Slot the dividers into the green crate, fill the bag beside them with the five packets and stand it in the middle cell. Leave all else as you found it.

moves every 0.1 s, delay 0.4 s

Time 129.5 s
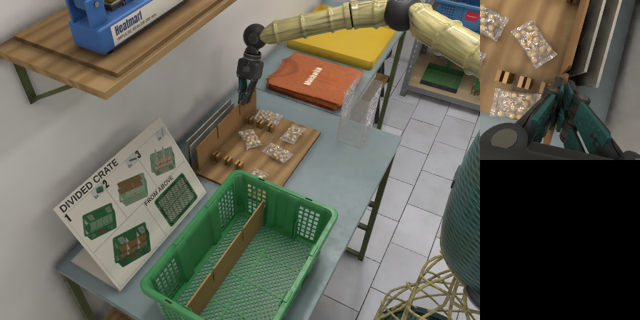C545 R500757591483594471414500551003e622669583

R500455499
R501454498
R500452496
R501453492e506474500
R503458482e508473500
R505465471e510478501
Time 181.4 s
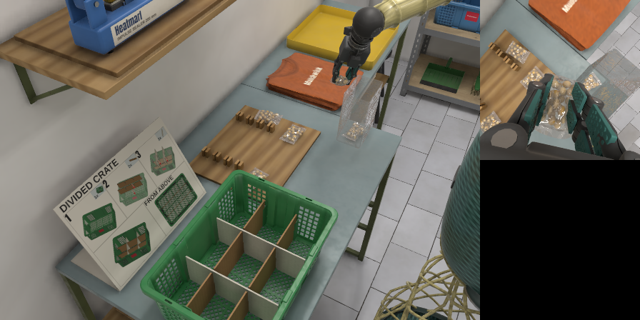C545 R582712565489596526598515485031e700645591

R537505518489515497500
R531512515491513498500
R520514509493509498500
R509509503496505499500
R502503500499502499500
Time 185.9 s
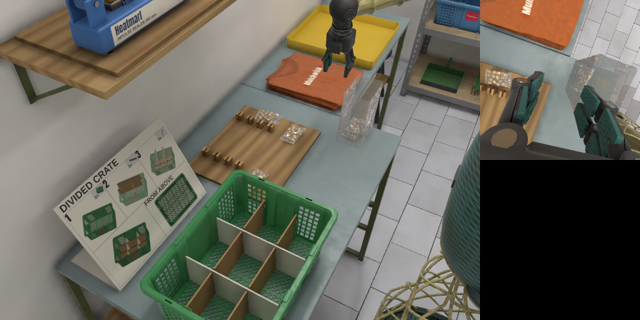C545 R574718580509598518588500453068e685641592

R456530505509497496500
R456530505509497496509
R456531505509498497500
R456531505509498497510
R456530505509497497500e444518482
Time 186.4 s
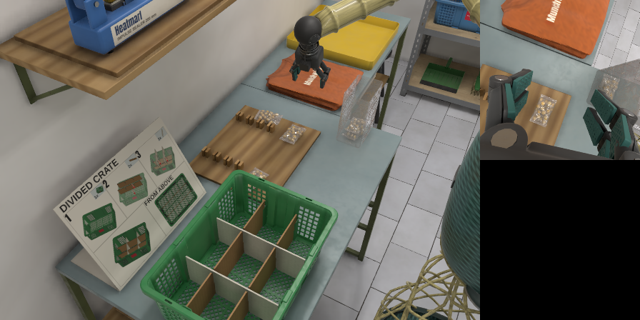C545 R554731582516593532590500456088e660639590

R458529505508497497506
R465525505507498497500
R474518504506498498500
R486510502
hold
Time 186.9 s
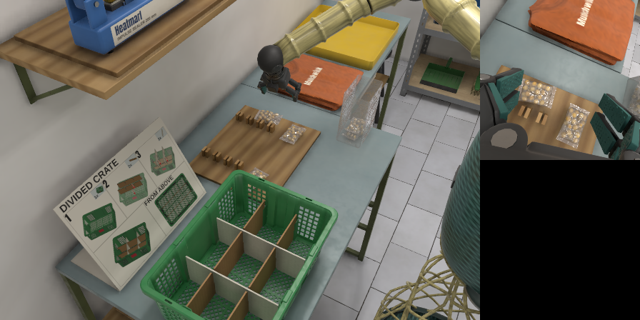C545 R530747586521586547591500459109e627644582

hold
hold
R502511504
R504523510
R506535515
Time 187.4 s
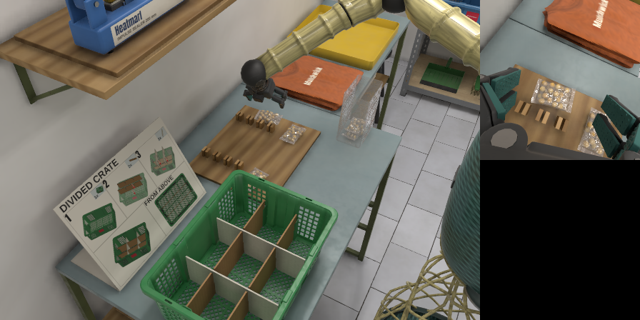C545 R521754587523582553592499461111e612650575

R506540516
R505535510
R502524504
R500518500501500501500
R500517499
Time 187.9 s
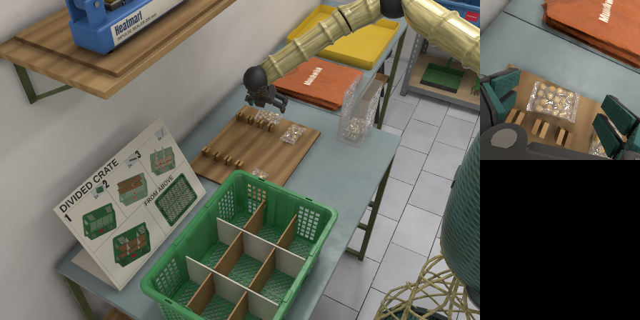C545 R523765592523582553592499461111e612655576

R500511499
R500503499500500500477
R499496497
R498492495500500500460
R498492495500500500470
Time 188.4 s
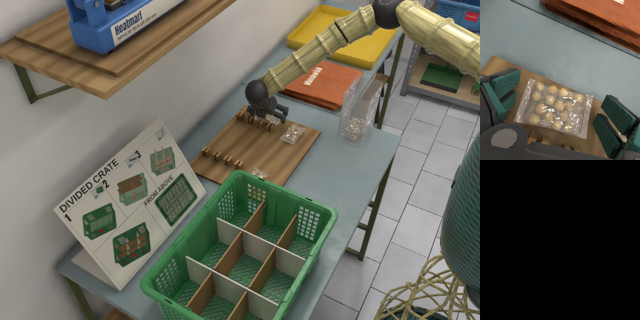C545 R524778594522582553592500461111e610664575

R498495496
R499496498
R500497499500500500497
R500499499
hold
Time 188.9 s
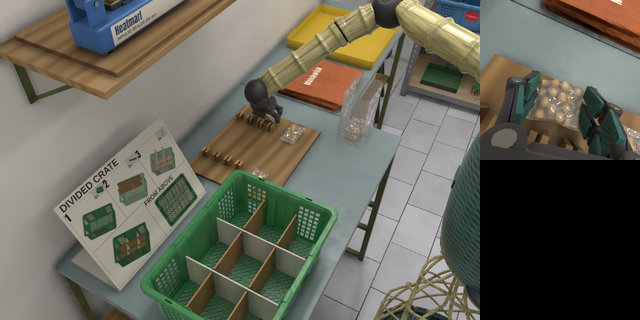C545 R523776592523582553592500461066e610662575

hold
hold
hold
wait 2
R500491500
R501480500
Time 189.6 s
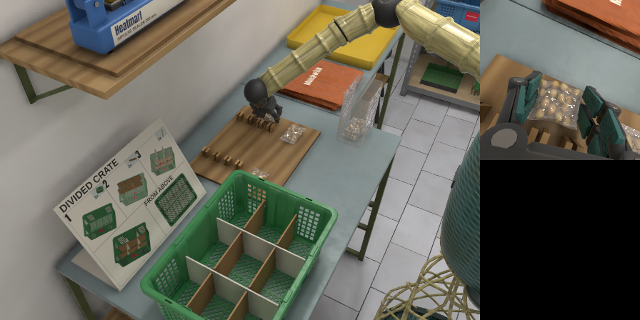C545 R523775592523582553592500461064e610662575

R503468499499499500500
R507461497498496499500
R511460497496491499500
R514463496494486498500e533478514
R517462496493484497500
R519461496492483497500
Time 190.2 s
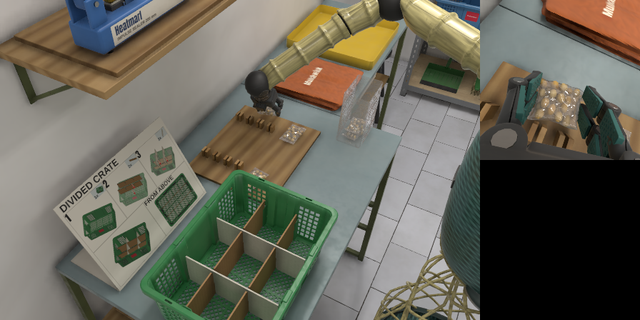C545 R524763591521582552593499464064e614654577

R521461495492483497500
R523462494492484497500
R525465493492484497500
R528469492492483497500
R531474492492483496500
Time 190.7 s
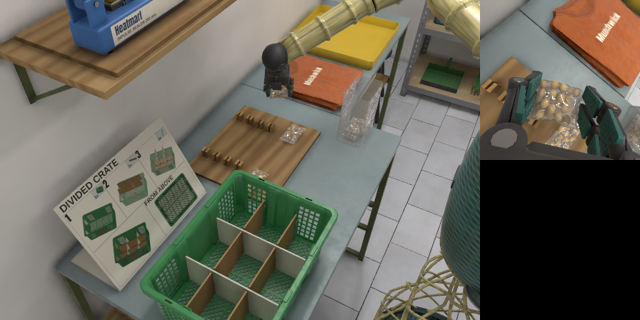C545 R533742589510588546599493493064e635642584

R533478492492483496500
R534482492492483497500
R535485491492484497500e548506507
R537488491492484497500e547510506
R540490490492483496500
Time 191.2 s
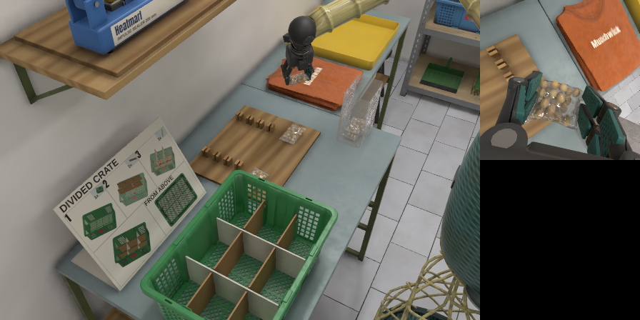C545 R547727585502593536597489523064e655636588

R542491489492483496500
R543492489492483497500
R543493489491483497500
R544494489491483496500
R544494489492483496500
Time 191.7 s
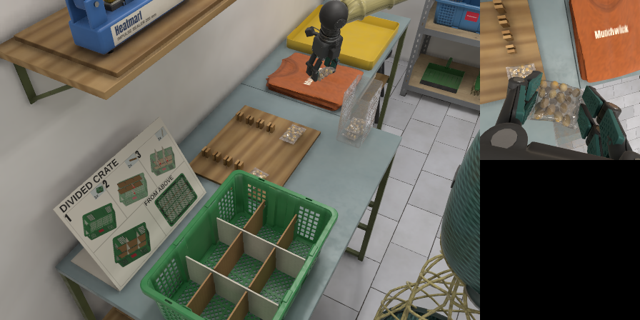C545 R567720580497598522584490554064e681638592

R542494489492484496500
R535494491493487497500
R526496493495490497500
R514498496497494498500
hold
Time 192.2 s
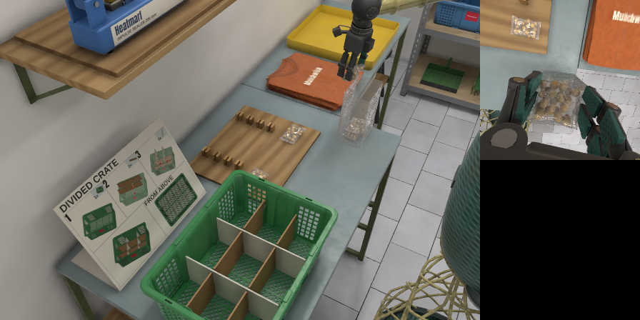C545 R593715574498600505559497580064e712649590

hold
hold
R500513501
R500527502
R500541501
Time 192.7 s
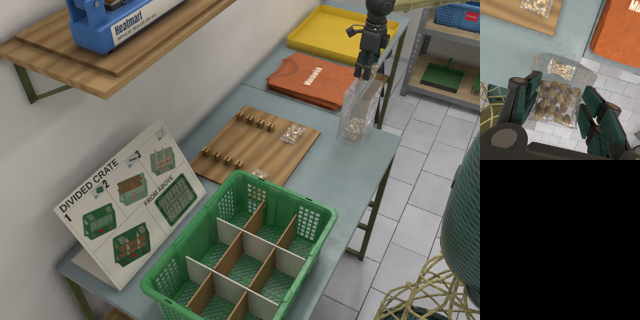C545 R600714572499600500551500586064e719653588

R500549500e497513503
R500550500
R500546500
R500537499
R499526499
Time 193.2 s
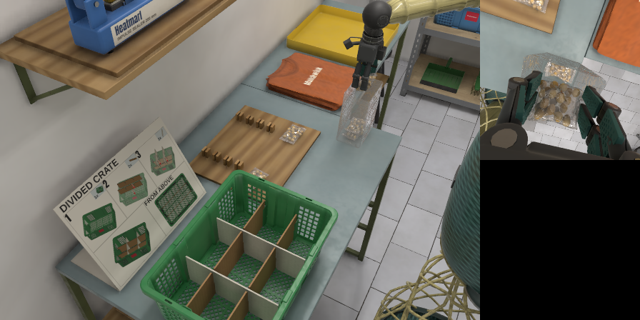C545 R600731573500600499551500586064e718656589

R500514499
R500504499501500500520
hold
hold
hold
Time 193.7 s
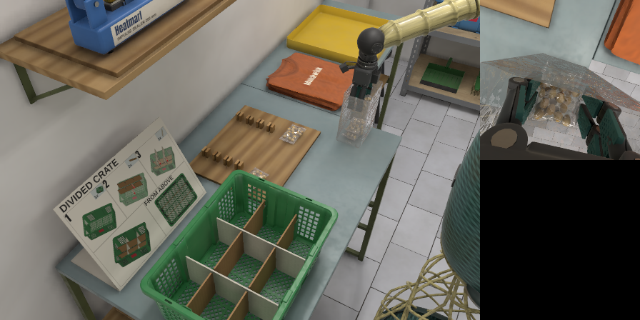C545 R600748573500600500551500586063e715659591

R500500500500500500461
hold
hold
R500499499
hold
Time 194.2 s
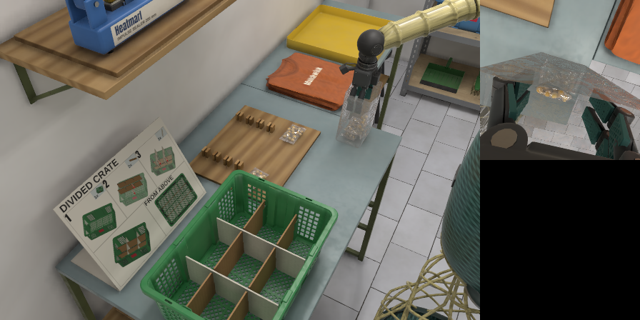C545 R600749573500600500551500586081e714659591

hold
hold
hold
hold
R500487499
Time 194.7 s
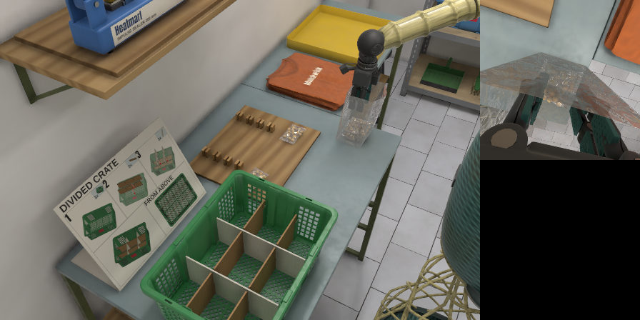C545 R600749573500600500551500586045e714659591

R500472499
R500457499
R499450498500500500500
R492450495499498502500
R484456490499494504500
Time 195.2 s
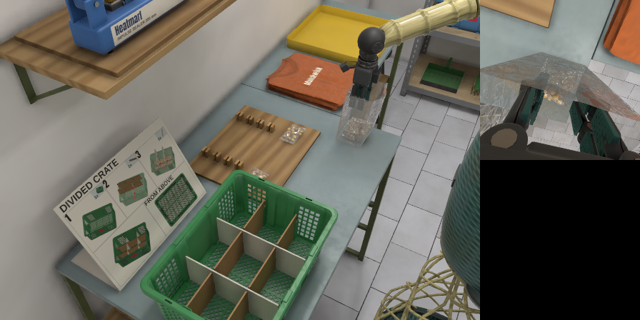C545 R600743573500600500551500586045e716658590

R472465483500490507500
R463475477500487510500
R465486477499488509500
R471495480499491507500
R474499483499492507500
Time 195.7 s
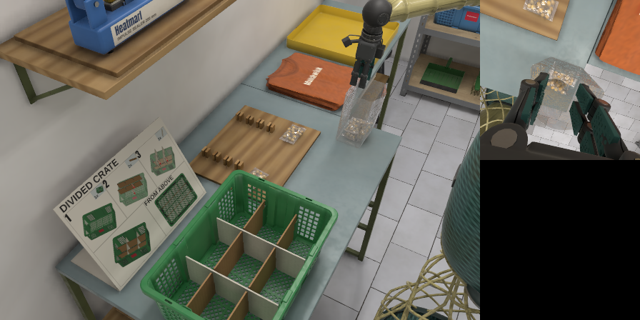C545 R593719569493600499544504590044e715652590

R473501483499492507504
R470504481499489509500e483500503
R468509479499486511504e483504503
R466515478499485512500e481505504
R464519477499485513503
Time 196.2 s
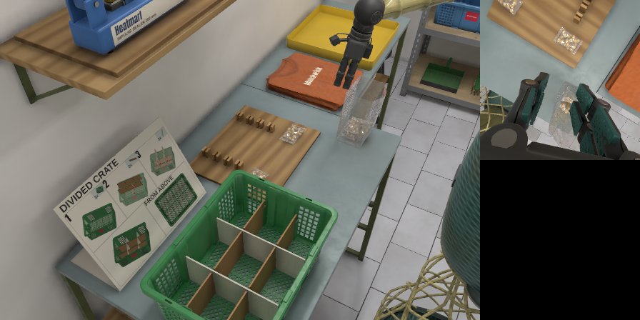C545 R577715558480598496526510596048e704646591

R462523475499484513500
R461525474499484513504
R461526474498485513500
R460527475498485513503
R460527474499485514500
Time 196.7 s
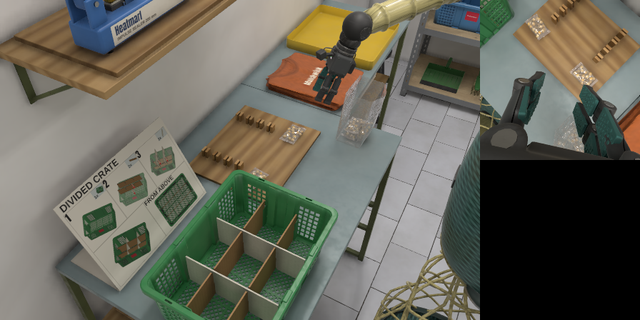C545 R560722548464592488499513599055e694647593

R460527474499485514504e464520501
R461526474499485513500e464523500
R461527474499485513503
R461527474499485513500
R463526475499485513500
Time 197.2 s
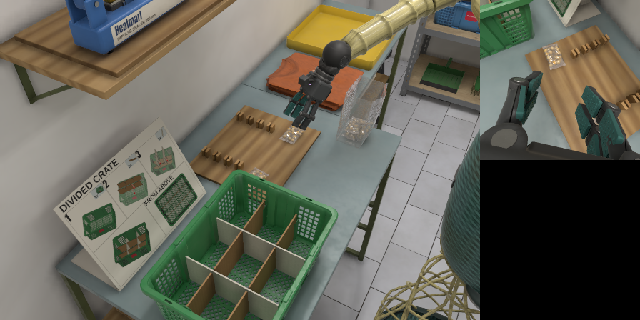C545 R539737534450582473468511594066e675652594

R469522480499488511500
R477517486499491508500
R487509492499495505500
R496503497500499502503
R500500499500500501500
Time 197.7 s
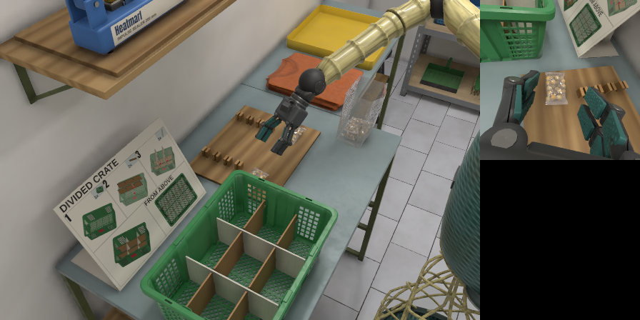C545 R518750520443569456441503581070e654665593

hold
R500501500
hold
hold
hold
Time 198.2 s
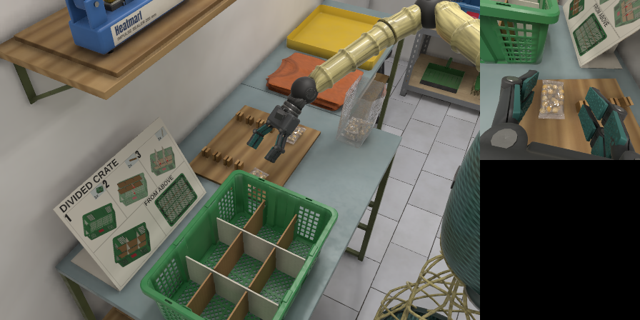C545 R513754517442566452436500577073e649673592

R496508496502498498497
R492518493503494496500
R488528490505491495500
R487533489506490494500
R490530490504493496500
R494524493502497498500
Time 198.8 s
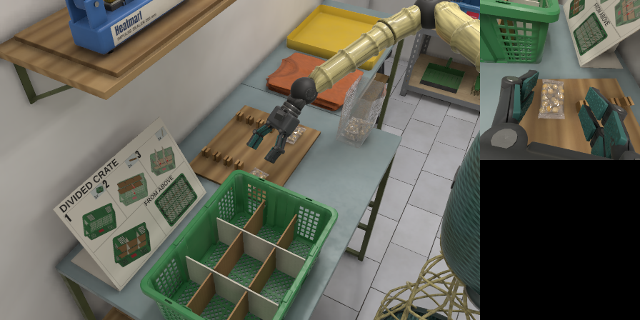C545 R512756516444567452434500575070e645675591

R497520496
R497518497
R498511498
hold
hold
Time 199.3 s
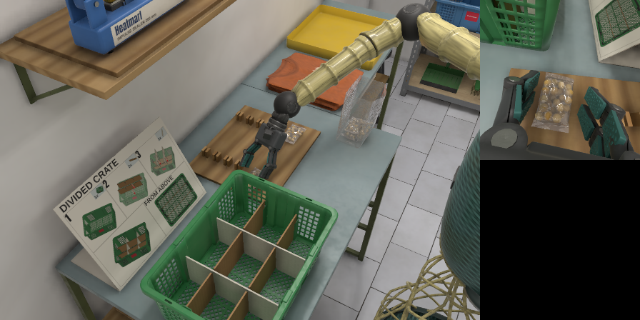C545 R507770512455574450426501567070e634681587

hold
R500500500500500500461
hold
hold
hold
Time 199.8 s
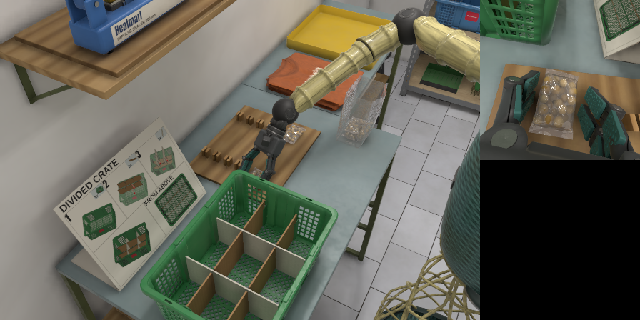C545 R507775511455574450426500567070e632684586

hold
hold
hold
hold
R500491500
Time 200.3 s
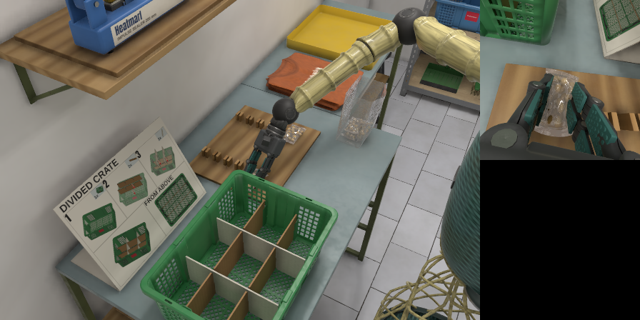C545 R507775511455574450426500567031e632684586

R501481500
R506471503501500500500
R513466507502499499500
R522466513504498497500
R529469518506498495500
R535470521507498494500
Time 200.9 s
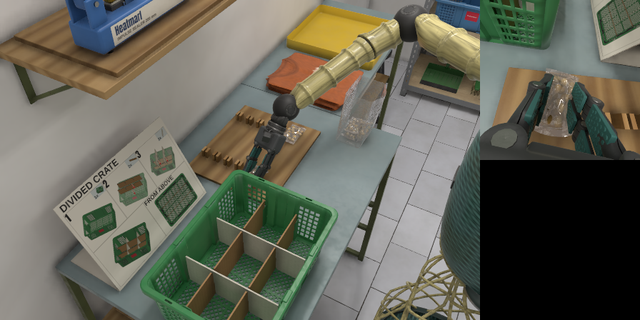C545 R508768512455574450426500567031e634679587

R538470523508498494500
R539470524508497494500
R539470524507497494500
R539470524507497494500
R540470524508497493500
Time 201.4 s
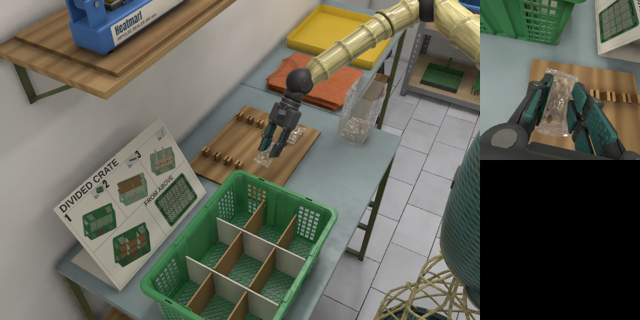C545 R522752521462582457424499565031e645667591

R540470524508498493500
R539470524507498494500e537488501
R539470524507497494500e537490500
R539470525508497493500e535490499
R539470524508497493500
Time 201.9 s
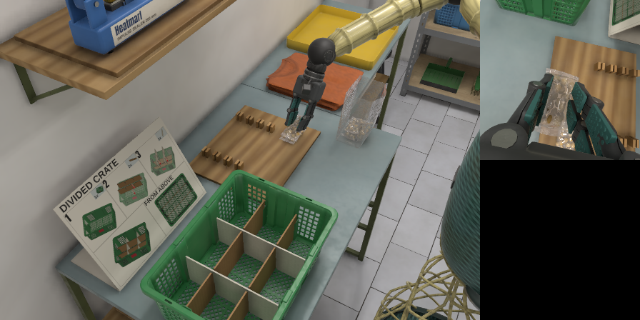C545 R546734535473591468421498561031e670652594

R539470523508498493500
R537473523508498493500
R535476522507497494500
R533480520507497494500
R532485519508498493500
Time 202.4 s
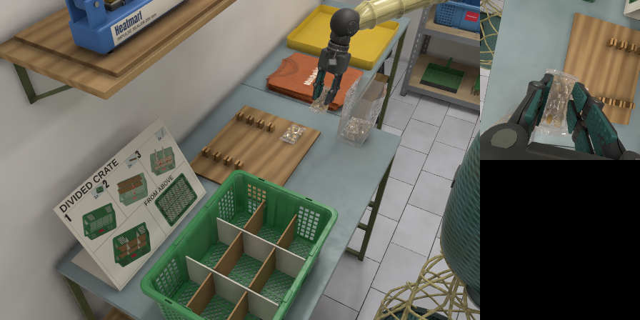C545 R567718548483597480418498557031e691648593

R529493518506498494500
R527500517505498495500
R527503517504499496500
R526504516504499497500
R524509515504499497500
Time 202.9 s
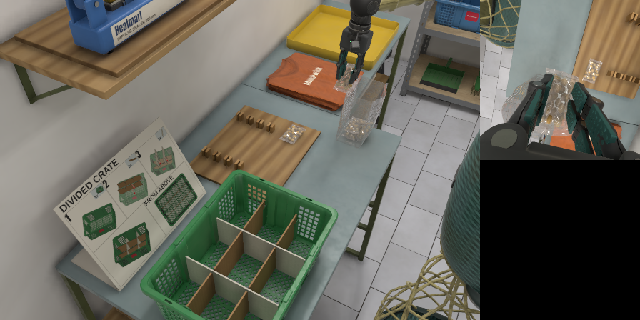C545 R585709559493599492415498553031e705648591

R521512512504499496500
R512509507
R504503502
hold
hold
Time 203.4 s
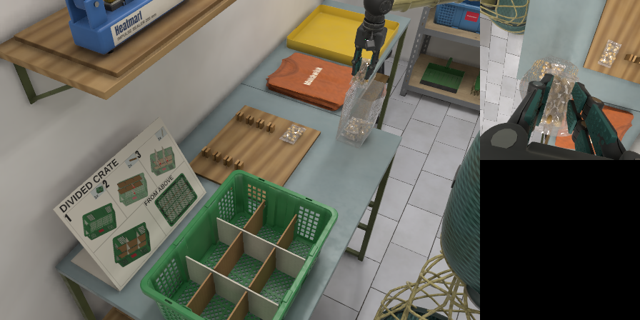C545 R597712567498600498414499552031e716653590

R502510500
R503523500501500500500
R503535500
R501542499e499513502
R500544498e496512502
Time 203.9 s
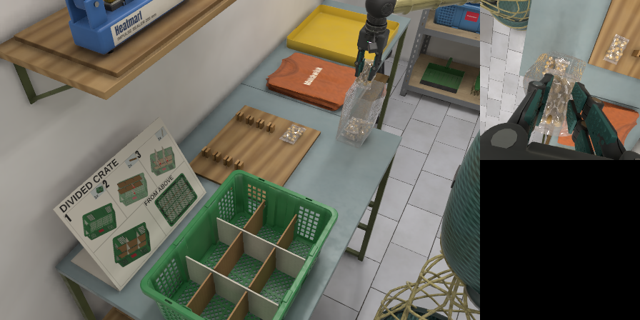C545 R600715568500600500414500552031e718655589

R499543497
R497539496
R497535495
R498529495
R498522496
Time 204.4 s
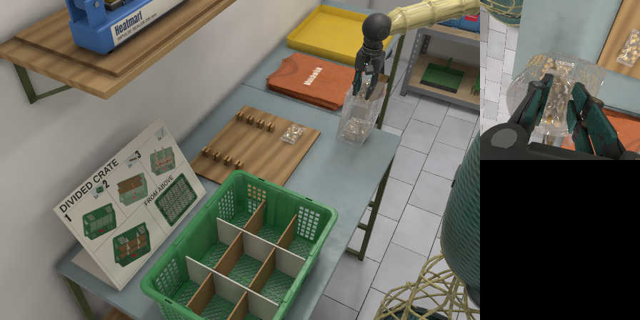C545 R600735568500600500414500551031e717659590

R499511498
R500503499500500500518
hold
hold
hold
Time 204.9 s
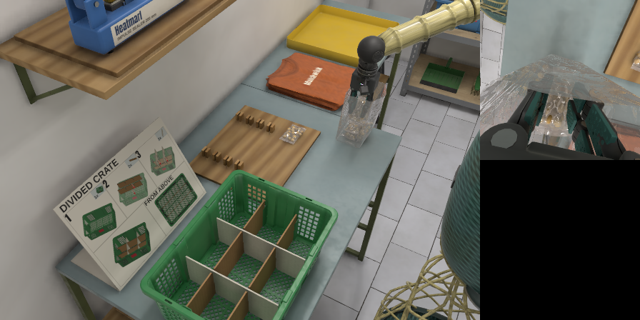C545 R599752566500600500414500552031e712661591

hold
hold
hold
hold
R500487501
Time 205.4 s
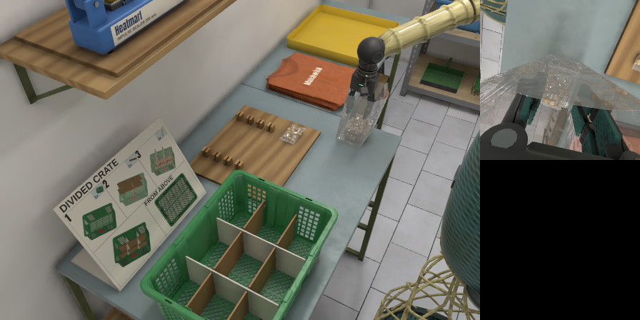C545 R599752566500600500414500552049e712661591

R501472502
R502458502
R502449502
R499446503499499500500
R493449504496499501500
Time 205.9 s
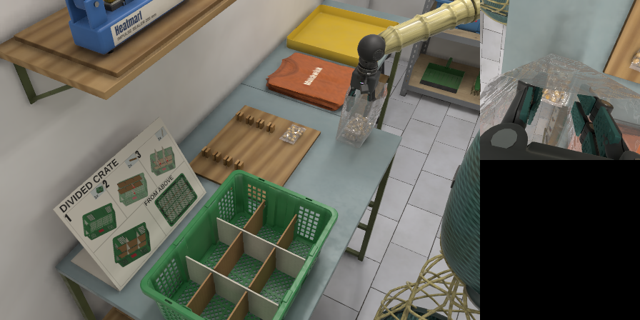C545 R599748567500600500414500552049e713661591

R480457505491498503500
R466468507486496506500e483492504
R458489507483495507500
R458508507482495508500
R462520506482496508500
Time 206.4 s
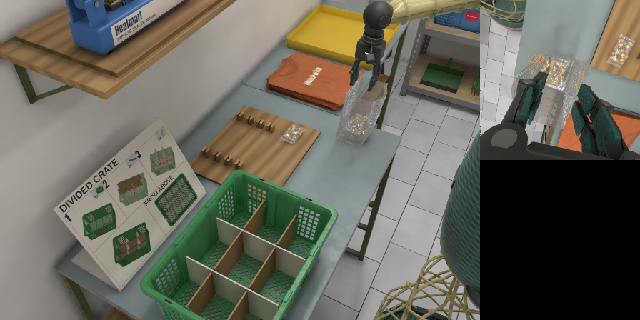C545 R598721569498600496414500551049e718657589

R467526505483496508500
R467531505483496509500
R465535506483496509500
R467535506483496508500
R470533505483496508513
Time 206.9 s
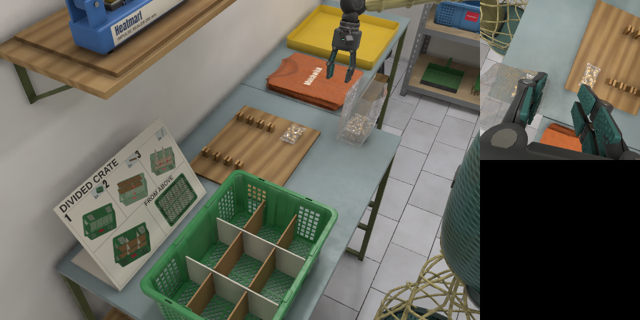C545 R576723573486591462409504542049e703655593

R474529503486497507500
R477527503490498506500
R478525503492499505500
R479526503492499504514
R479525503491498504500
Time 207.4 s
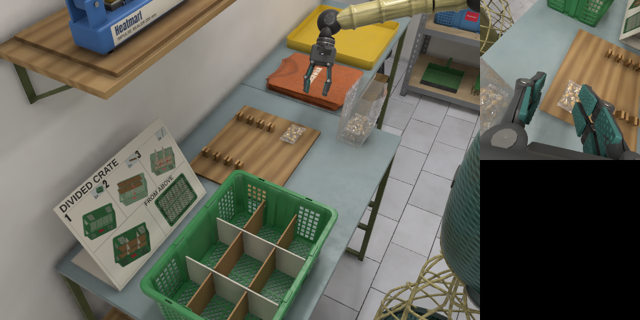C545 R559740576479572434406503533063e685664595

R482522502491498504500
R490514500495499503500
R497504499
hold
hold
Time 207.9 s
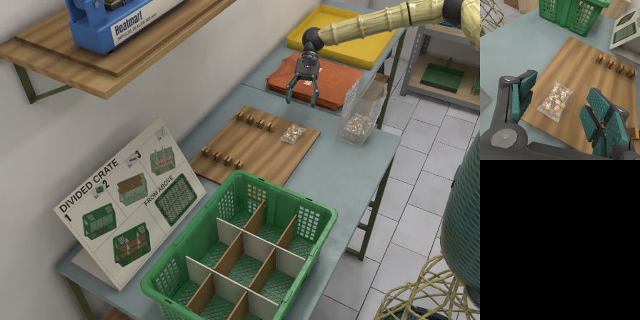C545 R548752578477560424404501530076e672673596

R498509494502502499500
R497519488504504498497
R495527482506506498500
R494531480507507498500
R495529484505505499500
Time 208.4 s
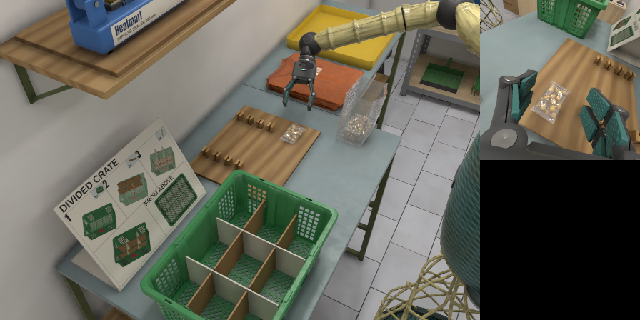C545 R547755577475558423405500530076e669676595

R497523490
R498520494501501500500
R499518495
R499510497
hold
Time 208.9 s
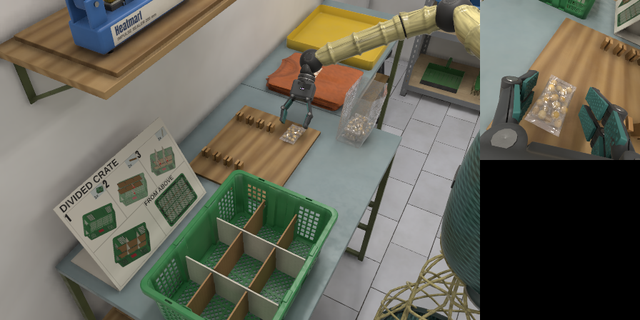C545 R544770569471565430408500538073e667679595

hold
R500500499500500500460
R500500499500500500460
R500499499500500500464
hold
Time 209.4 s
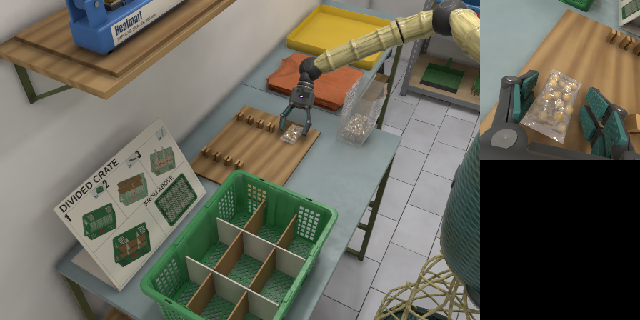C545 R544775568471566430408500539073e666681595

R500500499500500500497
hold
hold
hold
R500491500
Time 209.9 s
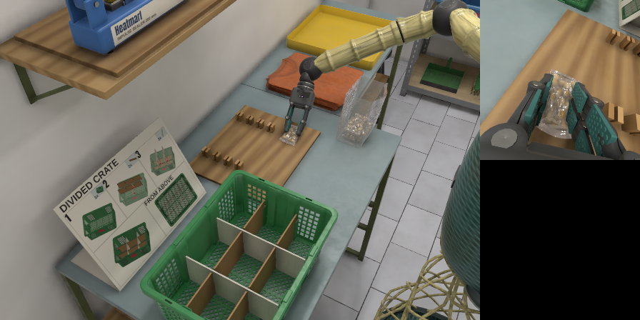C545 R544775568471565430408500539029e666681595

R500480500
R504468499501500499500
R509460499503500498500
R515456500507501496500
R519457500510502495500
R519464499510502495500
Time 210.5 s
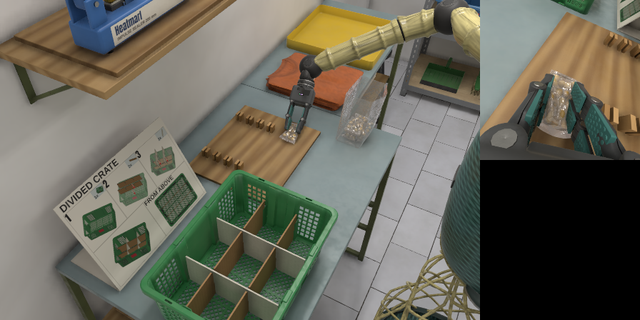C545 R544770568471566430408500539029e669677595

R518471499508501496500
R517474500507500496500
R518474500507501495500
R523468499509502495500
R529462499511502494500
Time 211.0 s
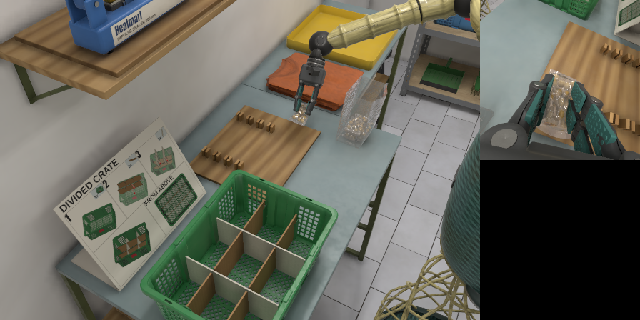C545 R553748568474577442409500541029e682663596

R532460499513502493500
R532461499513501492500
R533463499513502492500
R533464500513502492500
R533467500513502492500
